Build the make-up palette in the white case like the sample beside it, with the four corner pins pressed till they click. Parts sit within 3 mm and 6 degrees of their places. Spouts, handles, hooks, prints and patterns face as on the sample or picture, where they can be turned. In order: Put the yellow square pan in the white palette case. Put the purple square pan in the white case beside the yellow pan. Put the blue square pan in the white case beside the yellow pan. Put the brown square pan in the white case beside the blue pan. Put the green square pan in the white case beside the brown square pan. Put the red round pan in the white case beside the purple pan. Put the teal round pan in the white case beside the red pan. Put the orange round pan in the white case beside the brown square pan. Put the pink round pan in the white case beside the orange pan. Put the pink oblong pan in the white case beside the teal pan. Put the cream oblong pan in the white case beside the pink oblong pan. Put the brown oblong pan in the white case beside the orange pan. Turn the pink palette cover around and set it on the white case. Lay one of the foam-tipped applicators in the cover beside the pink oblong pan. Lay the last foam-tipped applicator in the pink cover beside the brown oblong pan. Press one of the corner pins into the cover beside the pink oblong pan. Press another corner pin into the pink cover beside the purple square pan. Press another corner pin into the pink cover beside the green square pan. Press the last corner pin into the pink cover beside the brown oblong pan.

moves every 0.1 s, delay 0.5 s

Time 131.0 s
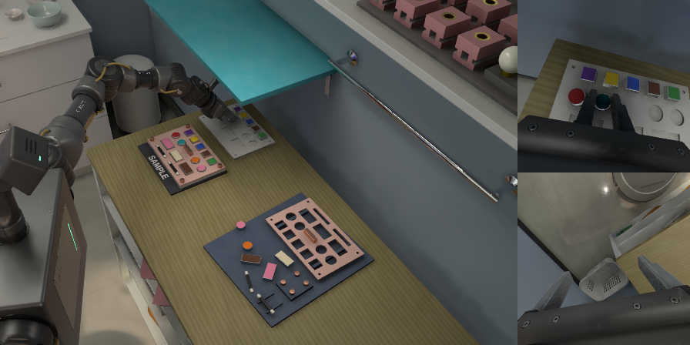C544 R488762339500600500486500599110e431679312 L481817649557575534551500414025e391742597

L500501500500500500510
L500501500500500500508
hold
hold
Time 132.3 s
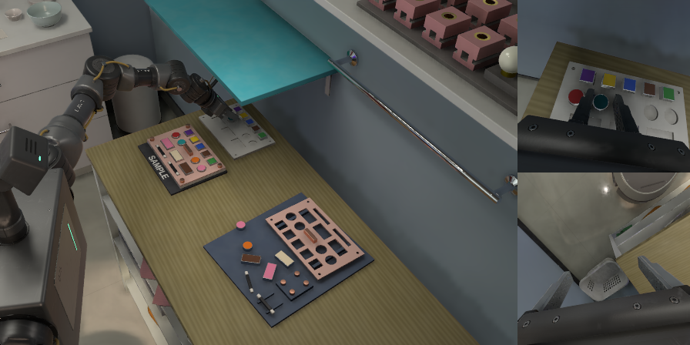C544 R488762339500600500486500599110e431679312 L482814648556575534551500414033e390741597

L506495442499496500500
L507496443500496500500
L507498442500497500500
L507500443500497500500
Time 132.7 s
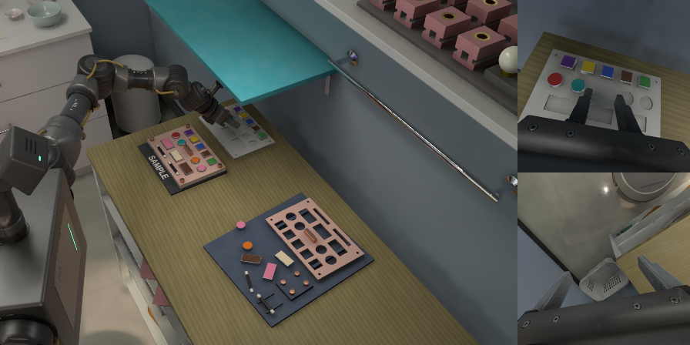C544 R488762339500600500486500599110e431679312 L483812633555575537555500416038e386740597

L507500443500497501500e538490492
L507500442500497501500e546489489
L507500443500497500500e553487485
L507501443499496500500
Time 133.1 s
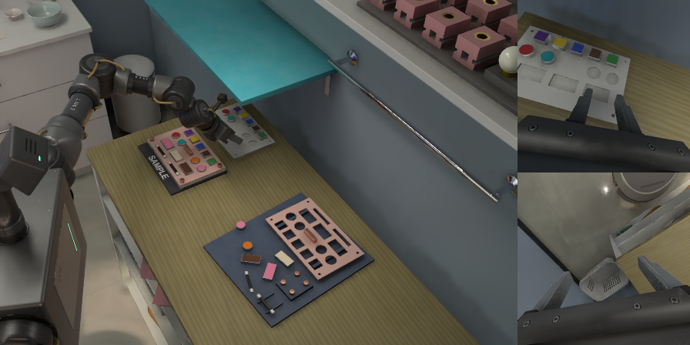C544 R488762339500600500486500599110e431679312 L485810610554575539559500419038e388739597

L507500443499496500500
L507500442500496501500e569477461
L507500442500496501500e573467448
L508499442500496500500e572459435
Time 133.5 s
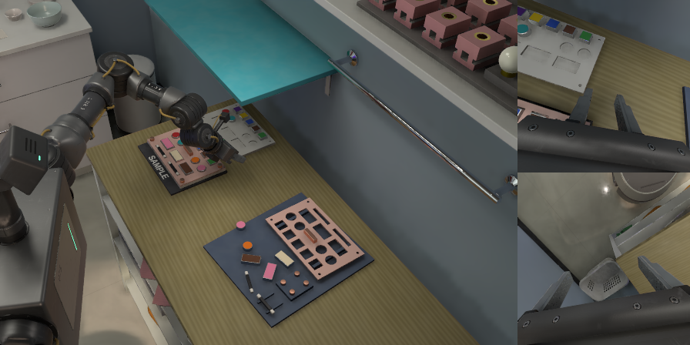C544 R488762339500600500486500599110e431679312 L488810587552575541562500422038e402736594

L507499443500496500500e565460425
L506499444500496500500e557466418
L506500443500496501500e548472415
L506501443500496501500e538482419
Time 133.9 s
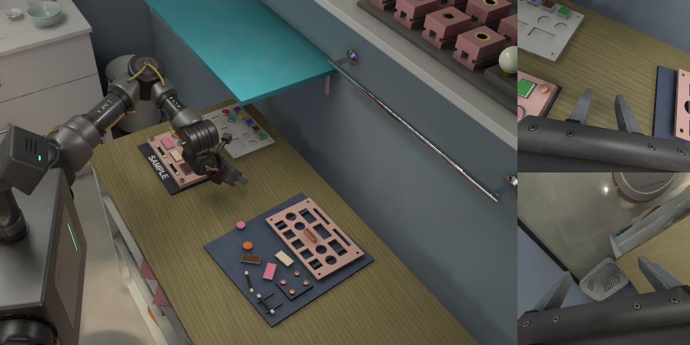C544 R488762339500600500486500599110e431679312 L490810564550575543566500425038e426731583

L506503443500496500500e529491425
L506503446500496500500e521494429
L506504452499496500500e513494438
L505502462499497500500e508498454
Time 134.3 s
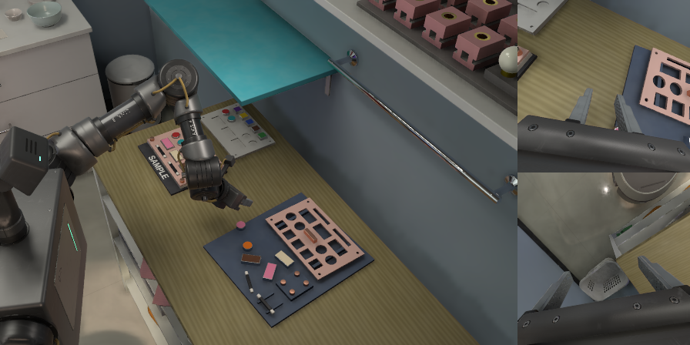C544 R488762339500600500486500599110e431679312 L493810541548575546569500428038e452716555

L503502473500498500500
L501501484
L500501494500499500500
L500500499
